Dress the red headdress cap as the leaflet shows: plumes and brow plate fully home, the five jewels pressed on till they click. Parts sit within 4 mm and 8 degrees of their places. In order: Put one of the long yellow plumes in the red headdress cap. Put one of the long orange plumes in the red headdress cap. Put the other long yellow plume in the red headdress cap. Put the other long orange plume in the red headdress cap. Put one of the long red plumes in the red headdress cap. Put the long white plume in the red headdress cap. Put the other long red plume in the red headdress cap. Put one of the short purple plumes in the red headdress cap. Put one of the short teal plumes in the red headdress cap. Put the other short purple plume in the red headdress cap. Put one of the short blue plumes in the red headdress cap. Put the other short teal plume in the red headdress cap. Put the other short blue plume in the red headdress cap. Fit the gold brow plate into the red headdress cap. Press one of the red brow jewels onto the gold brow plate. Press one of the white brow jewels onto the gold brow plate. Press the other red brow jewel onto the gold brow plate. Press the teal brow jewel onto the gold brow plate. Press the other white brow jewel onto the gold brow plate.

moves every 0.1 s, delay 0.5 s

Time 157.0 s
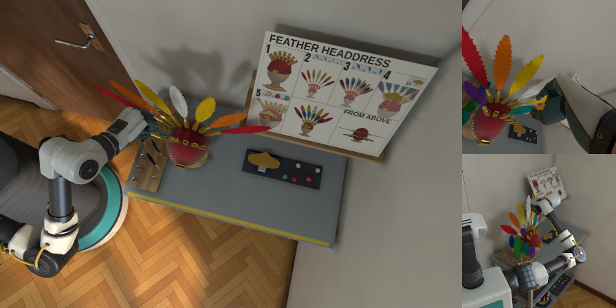C574 R446682320539590518536467587010t515529625i515565626m507542572r490540566l479539559e386700242

R492511498504518497500
R492513498506518497500
R493514498507517497500
R493515498508516498500
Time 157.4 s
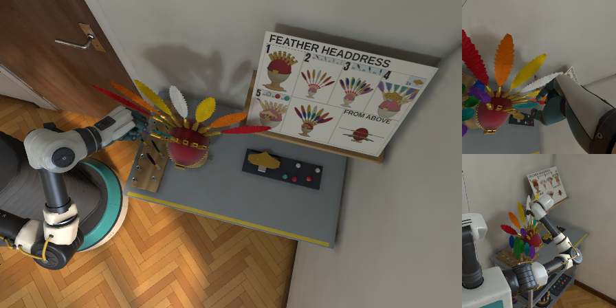C574 R441685319546588503556468576010t515529625i515565626m507543574r490540566l479539559e387706246

R493515498509515498500
R493516497510515498500
R493517497511515498500
R493517498511514498500
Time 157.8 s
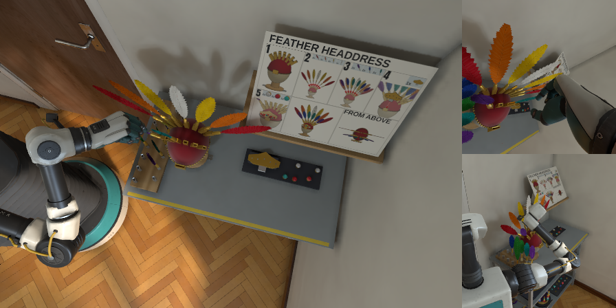C574 R439692317550586499572458555011t515529625i515565626m506543574r490540566l479539559e385714247

R493517499512513499500
R493518498513513499500
R493518497513513499500
R493518498514512499500
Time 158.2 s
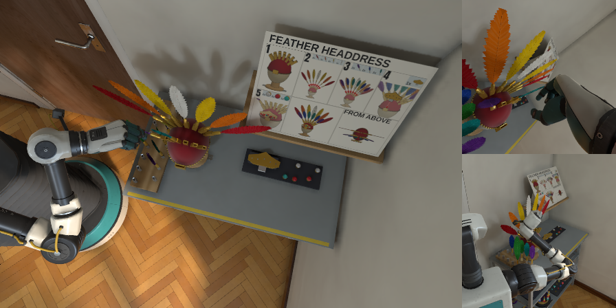C574 R437699316552585501580450534011t515529625i515565626m506543574r490540566l479539559e381725250

R493518499514512499500
R492519499514512500500
R492519499514512500500
R493518499514512499500
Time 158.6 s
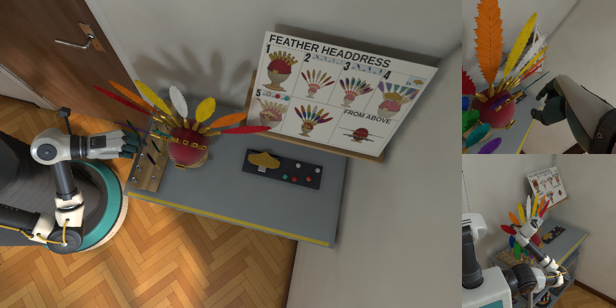C574 R434707315555583508583445507011t515529625i515565626m506543574r490540566l479539559e374738256

R493519499514512500500
R493519499514512500500
R493519499514511499500
R493520500514511499500
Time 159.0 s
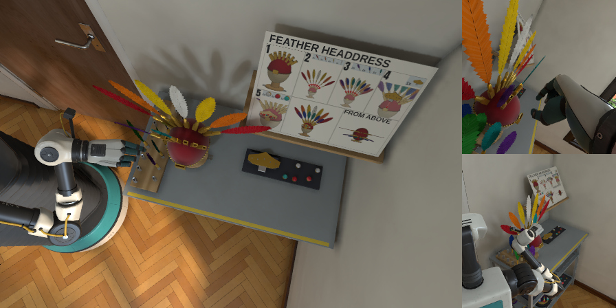C574 R432715314557580516582446480011t515529625i515565626m506543574r490540566l479539559e364749261

R493520500514512499500
R492520501514513499500
R492520501514513499500
R493520502514512499500
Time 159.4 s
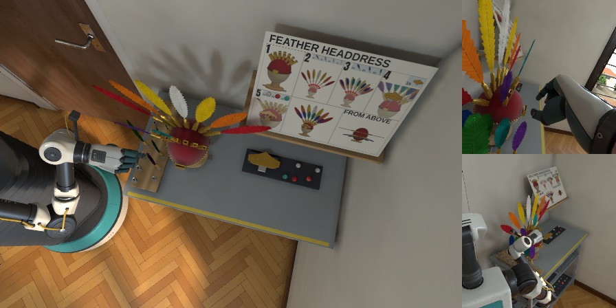C574 R429724314561576522576452456011t515529625i515565626m506543574r490540566l479539559e354758266

R493520502513512499500
R493521502513513499500
R492522502513514498500
R493521503512514498500
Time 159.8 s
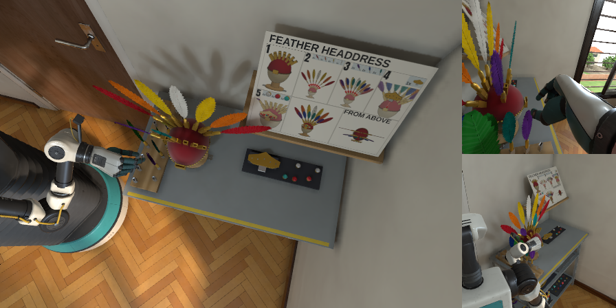C574 R427733314567570526565463433011t515529625i515565626m506543574r490540566l479539559e342764273

R493522503511514498500
R493524504511514497500
R494526504511515497500
R495528504510515497500
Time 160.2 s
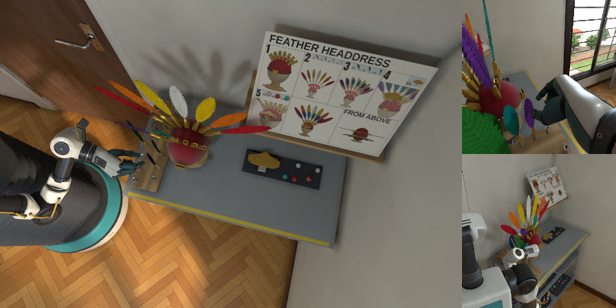C574 R424743315573563525549477416011t515529625i515565626m506543574r490540566l479539559e333767278

R497529504509513498500
R500531505507510499500
R504526504504507500500
R508520503501504501500
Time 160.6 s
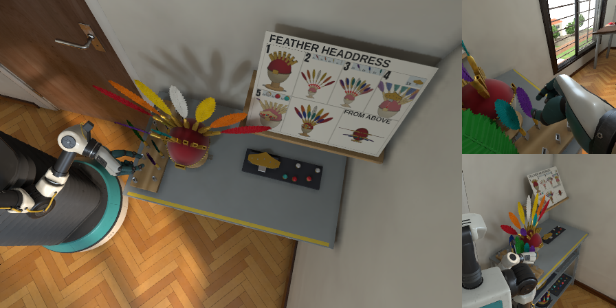C574 R422754316580557519529491405011t515529625i515565626m506543574r490540566l479539559e325768284

R507511501500501502500
R503504500
hold
hold
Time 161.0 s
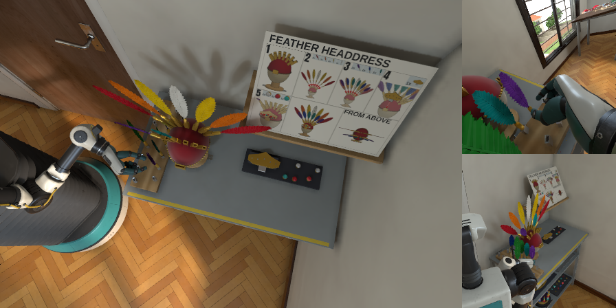C574 R423768318584553511512500401011t515529625i515565626m506543574r490540566l479539559e324768288

R503500500
R508504500500499499500
R511505500
R510505500
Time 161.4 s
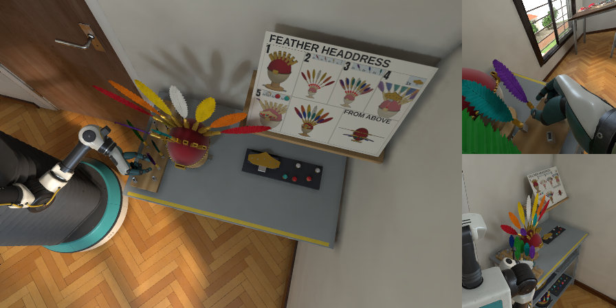C574 R425770318583555510512500401011t515529625i515565626m506543574r490540566l479539559e326768288

R508503501
R505503501
R502500501
hold
R499498500
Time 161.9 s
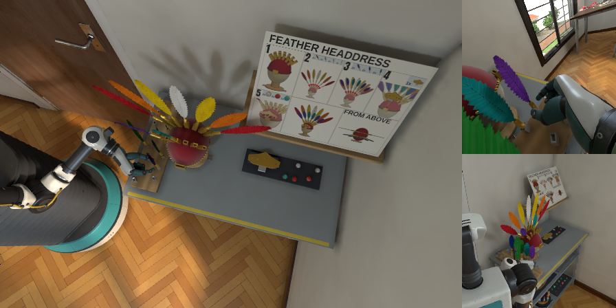C574 R429772318583554511513500401011t515529625i515565626m506543574r490540566l479539559e329767287

Rt500506500i500494500
hold
Rt500506500i500493500
Rt500505500i501493500
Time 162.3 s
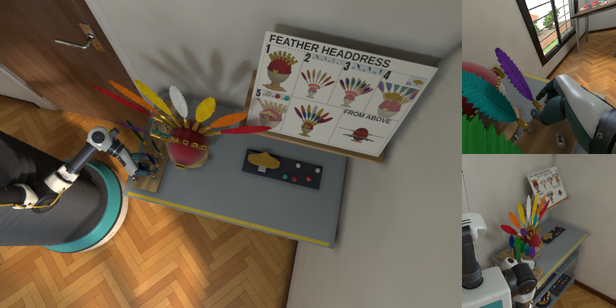C574 R431774318583554511513500401011t515529625i515565626m506543574r490540566l479539559e331767287

Rt500505500
Rt501504498i501495498
Rt501509496i501491496m500500498r500501498l500500498
Rt501512495i502488495m500500497r500500497
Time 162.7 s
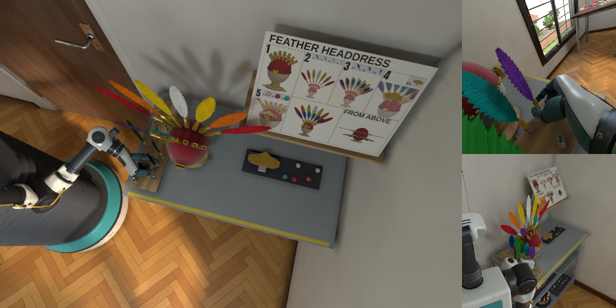C574 R431774318583554511513500401002t515534625i516559626m506543574r490540566l479539559e331767287

Rm500500497r500500497l501500497
Rm500500497r500500497
Rm500500497r500500497l501501498
Rm500500497r500500497l500500498
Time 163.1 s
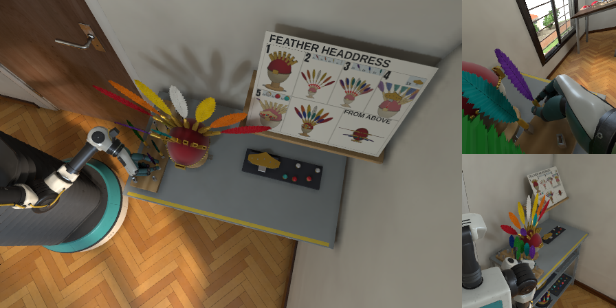C574 R431774318583554511513500401001t515535624i516557626m506544574r490540565l479539559e331767287

hold
R499497500m500500497r500501497l500500498
R498491500
R498485499
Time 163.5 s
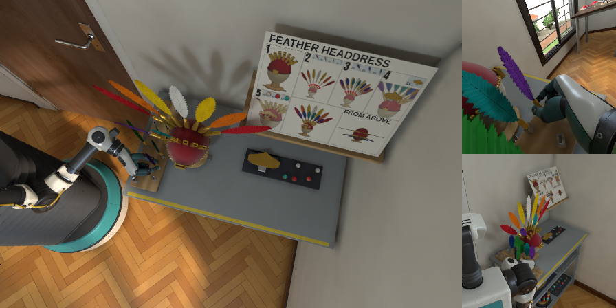C574 R431774318583554511513500401000t515535624i516557626m506544570r490540561l479540556e331767287

R498482500m500500497r500501498l500501498
R499481500
R500479499499500499500
R503475497t502511497m500501498r499501499l500501499
R509469495501497497500
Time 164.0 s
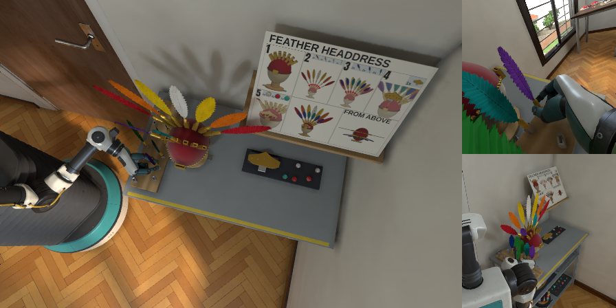C574 R431772318583554511513500401000t515535624i516557626m506544566r490541558l479540553e331767288

R515463492503494496500
R522460489504490497500
R528457489503486498500
R532457490500483501500
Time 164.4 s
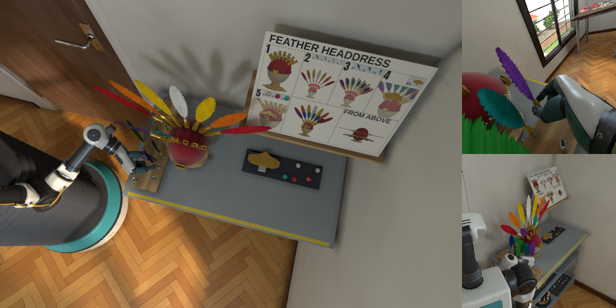C574 R431764318584554511513499401000t515536624i516557626m506544564r490542556l478541551e334766289

R534460492497483503500
R535463495495484506500
R536467497494485508500
R536471498495486510500
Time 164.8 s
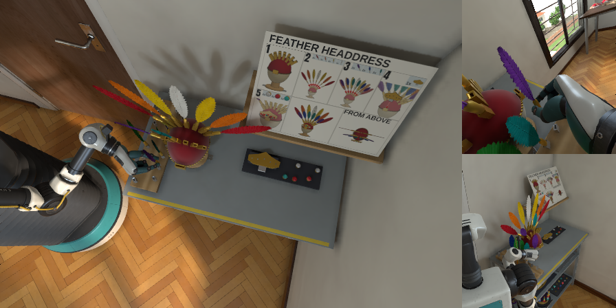C574 R440748314584550523524503403001t515535624i516557626m506545562r490542556l478542551e346763279

R536474499497486511500
R534477500500486512500
R532482501502487512500
R531485502504488512500
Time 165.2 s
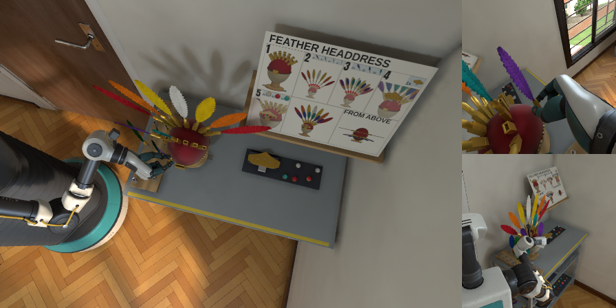C574 R457731312570558541550501413001t515535624i516557626m506545562r490542556l478542551e366749266

R528489503507489512500
R525492503510490512500
R522494503511491512500
R520495502512492511500
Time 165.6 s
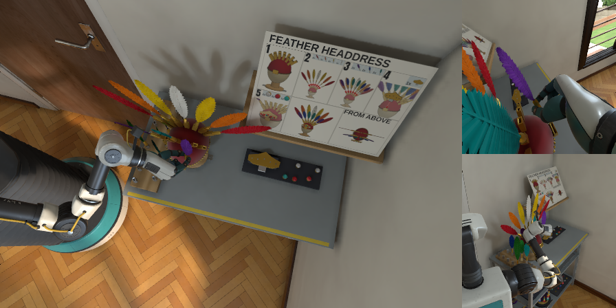C574 R472723313549569553566510425001t515535624i516557626m506545562r490542556l478542551e379734265

R517496503514493510500
R514497503515495509500
R511498503514497508500
R507499503513498506500
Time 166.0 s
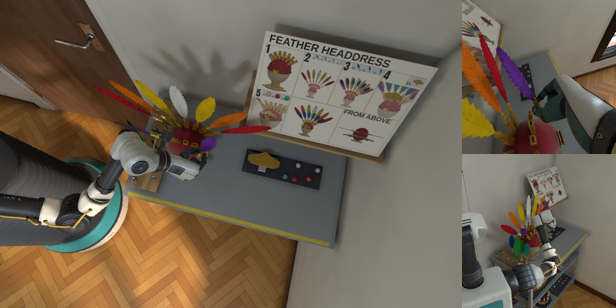C574 R482720314530569566573529437001t515535624i516557626m506545562r490542556l478542551e387723271

R502501503511500505500
R497505501507501502500
R492507501504502499500
R492505501502501499500
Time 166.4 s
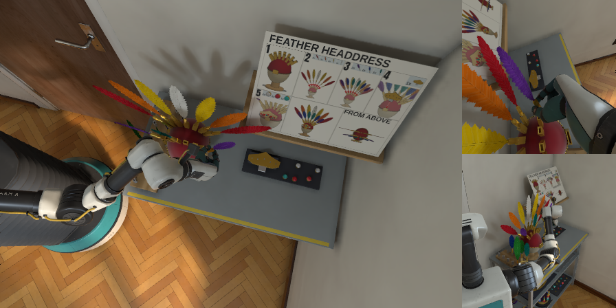C574 R490718316512555583571553455001t515535624i516557626m506545562r490542556l478542551e392713275

hold
hold
hold
R497499501
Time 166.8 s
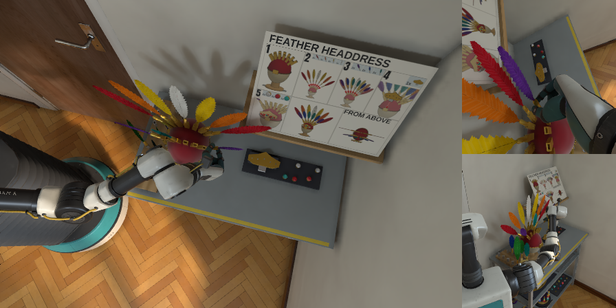C574 R490720317510545589569561461001t515535624i516557626m506545562r490542556l478542551e391714272

R496500501
R496501501
R496500501
R496500501
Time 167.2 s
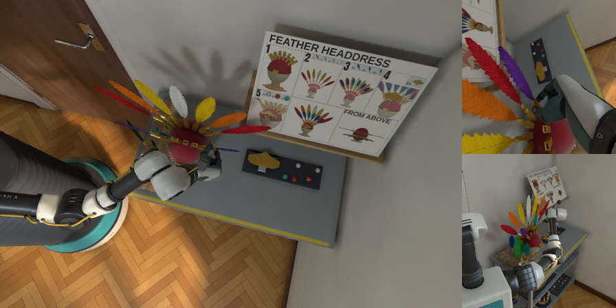C574 R489721318510544589569561462001t515535624i516557626m506545562r490542556l478542551e390715270

R495501501
R495502501499501500500
R495502501499501501500
R495503502499501501500
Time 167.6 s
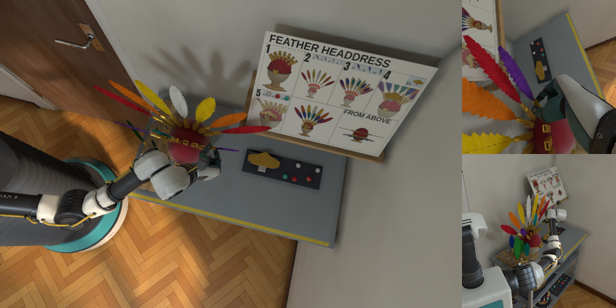C574 R488722318510544589569561462001t515535624i516557626m506545562r490542556l478542551e390716270

R495502502
R495502502499501500500
R495502501499501501500
R495503502499501501500
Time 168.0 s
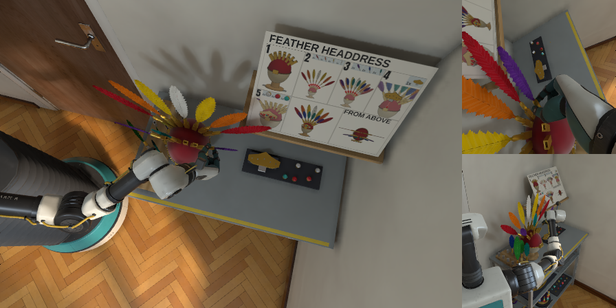C574 R487724319511545588568561460001t515535624i516557626m506545562r490542556l478542551e389717269

R495502502499501501500
R494502502499501501500
R495502502499501500500
R495502501499501500500
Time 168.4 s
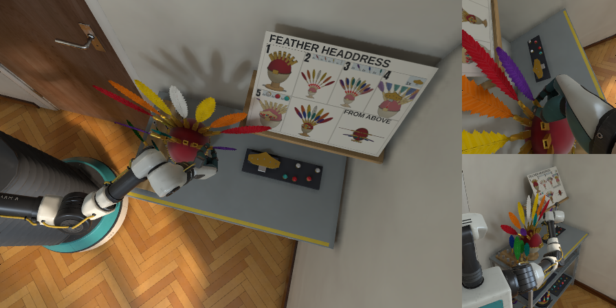C574 R486726319512547588567561458001t515535624i516557626m506545562r490542556l478542551e389719268

R495502501
R496501501
R498498500
hold
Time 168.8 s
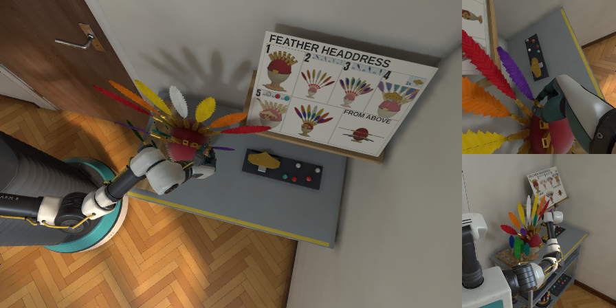C574 R484727320512548587566562457001t515535624i516557626m506545562r490542556l478542551e388721268

hold
hold
hold
hold
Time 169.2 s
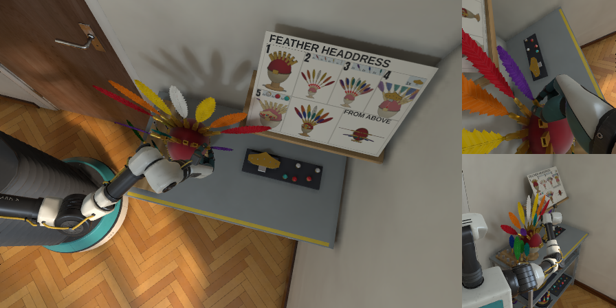C574 R484728320513548586566561456001t516535624i516557626m506545562r490542556l478542551e387721268

Rr500501500
Rt501505498i501495498
Rt500499500i500501500r500499500
Rt500498500i500502500r500499500
Rt500496500i499504500
Rt500493500i499507500m500499503r500499502l500499502
R499497500t500496500m500499504r500499506l500499503
Rt499498500i499503500m500499508l501498506
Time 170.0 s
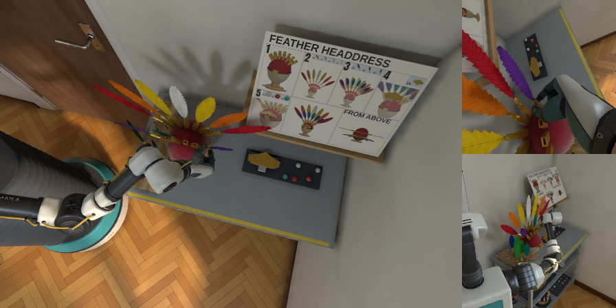C574 R484728320513549587566561456002t516535624i516558626m506545562r490542556l478542551e388721268

Rl500500504
R497494494t500499500i500500499m500500503r500500502l500500502
R496489484t500499500m500500502r500500502l500500502
R494481481500500499500i500501500m500500502r500500502
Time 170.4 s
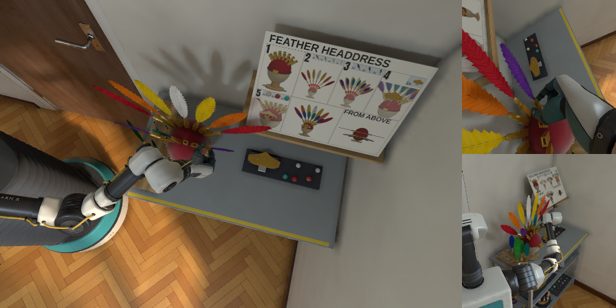C574 R484728321513549586566561456010t516529624i515564626m506544565r490541558l478541552e388721268

R493474486500498497500r500500502
R492469494497495493500m500500502r500500502l501500501
R491465500494493490500m500500502l501500501
R491464504492493488500
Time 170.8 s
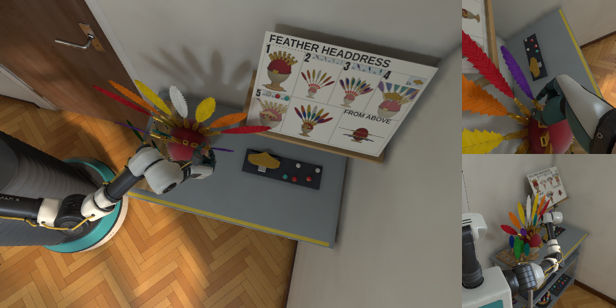C574 R483726318513549586566561456011t515528624i515565625m507544570r490541563l478540557e388720264

R490466505490492487500r500500501l500499501
R491468507489492486500
R491469508489493486500
R491470509490494486500
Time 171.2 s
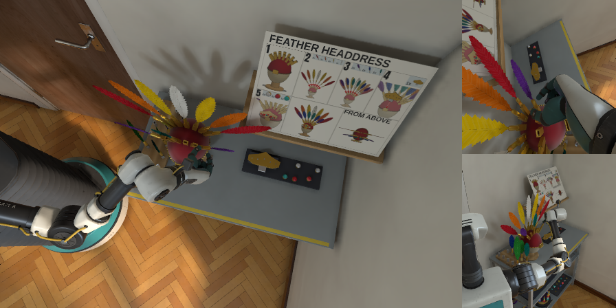C574 R481714314512551585573553458012t515528624i515566625m507543573r490541565l479540559e388716258

R491469510489494486500
R490470510489494486500
R490469512489495485500
R490469512489495485500
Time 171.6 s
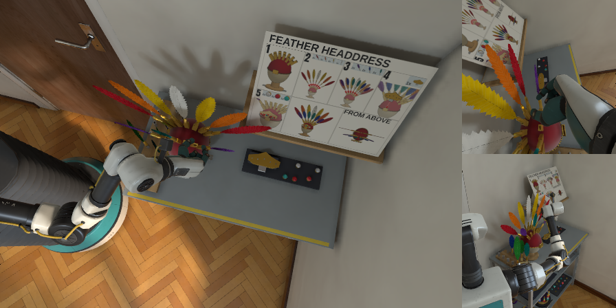C574 R478701316515561578587530460012t515528624i515566625m507543574r490541566l478539560e389715262

R489469513489496486500
R488469514489496486500
R487468516489496485500
R487468517488497485500
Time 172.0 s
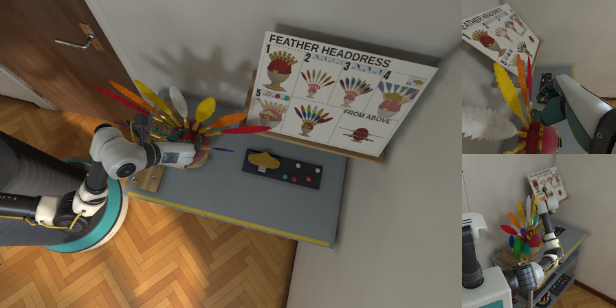C574 R474689320523570568593504465012t515528624i515566625m507543574r490541566l478539560e390715271

R487470517488498486500
R486472519487498487500
R486474521486498487500
R486478523486499489500
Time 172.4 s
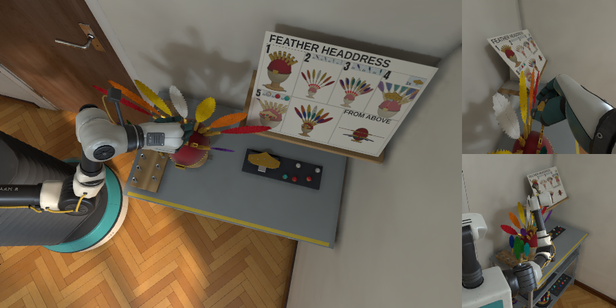C574 R470676326534574558594478472012t515528624i515566625m507543574r490541566l478539560e391714284

R487483523486499490500
R488490525485499492500
R489497527484499495500
R490504529484500497500
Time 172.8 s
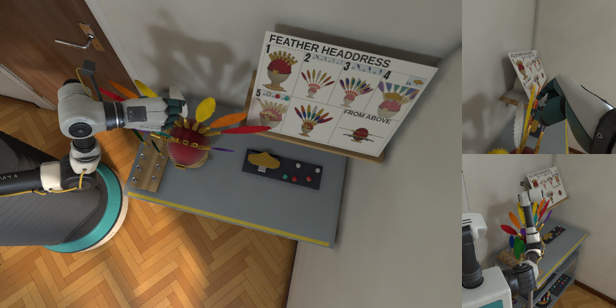C574 R466665334548576544588455482012t515528624i515566625m507543574r490541566l478539560e389711302

R490512529483500499500
R490520528482500501500
R489526527482500503500
R488531525482501504500
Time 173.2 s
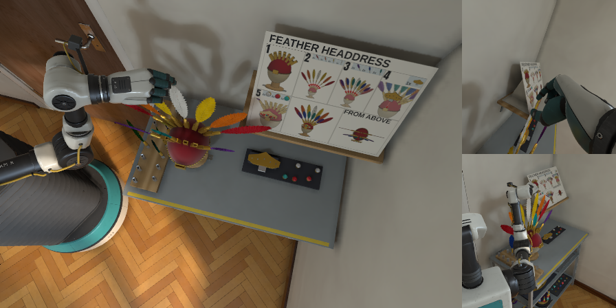C574 R461661344556578527582443495012t515528624i515566625m507543574r490541566l478539560e382709318

R488534522482501505500
R487539521482501506500
R486542519482501506500
R486545518482501506500
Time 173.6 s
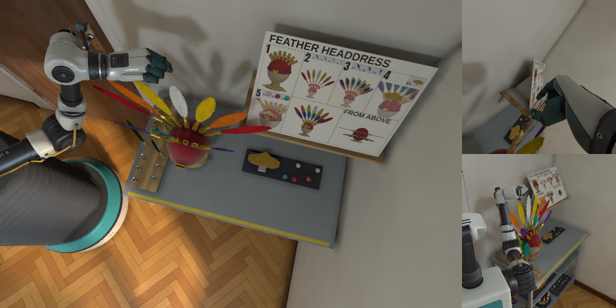C574 R458670356555583506583445510012t515528624i515566625m507543574r490541566l478539560e374710329

R486547517483501506500
R486550515484501507500
R486549513485500507500
R486550511487499507500
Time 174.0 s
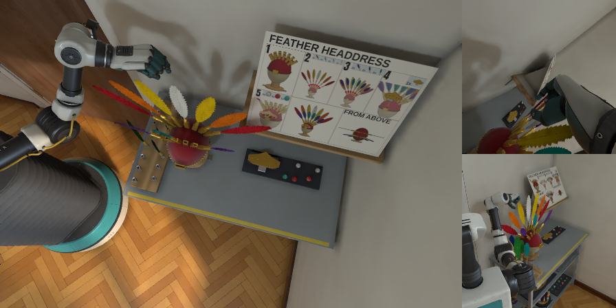C574 R452687364548586482587456523012t515528624i515566625m507543574r490541566l478539560e366715336

R487549509489498506500
R488545507492498505500
R490539504495498505500
R494530501497498504500
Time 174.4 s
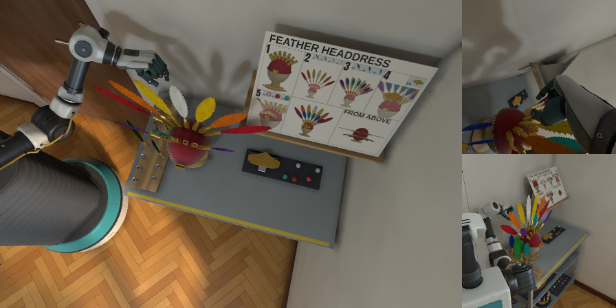C574 R446709370539583460591472531012t515528624i515566625m507543574r490541566l478539560e358722338

R497523498
R499513497499500501500
R499504498500500501500
hold
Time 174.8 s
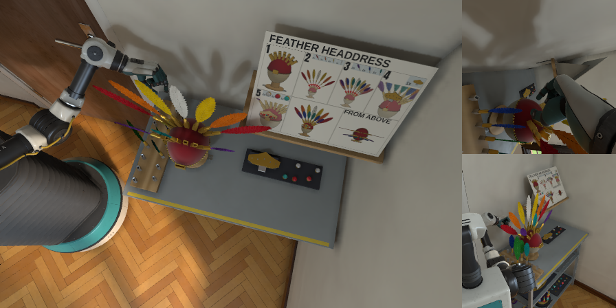C574 R442729372534580451592484536012t515528624i515566625m507543574r490541566l478539560e353729337

hold
R500503496
R502508492
R504511490500499499500
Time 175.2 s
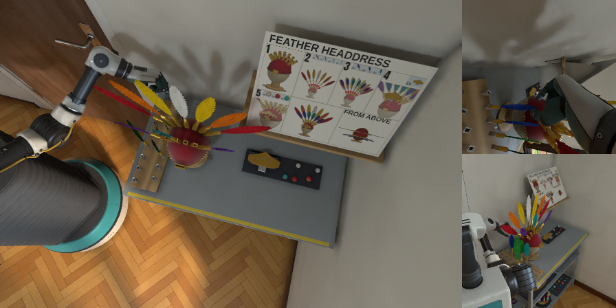C574 R441736372532580450592487537012t515528624i515566625m507543574r490541566l478539560e352732336

R505511491
R503510493
R501506495
R500502497
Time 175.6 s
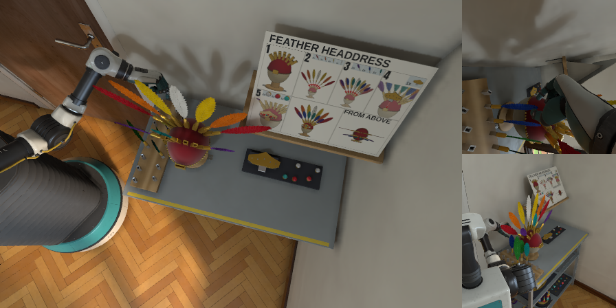C574 R442739369532580450592487538012t515528624i515566625m507543574r490541566l478539560e352733334

hold
hold
Rt500504500i501495500
hold
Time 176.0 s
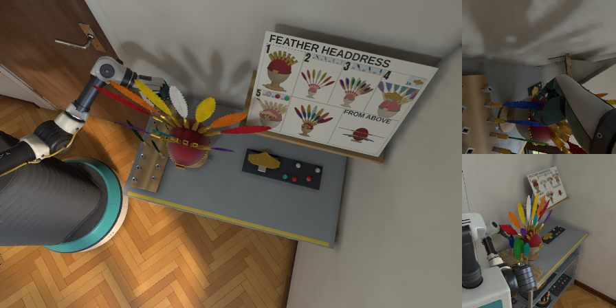C574 R444743367533580450591486538012t515528624i515566625m507543574r490541566l478539560e353737331

Rt500504500i500495500
Rt500504500i500495500
Ri500495500
Rt500504500i501494500
Rt500504500i501494500
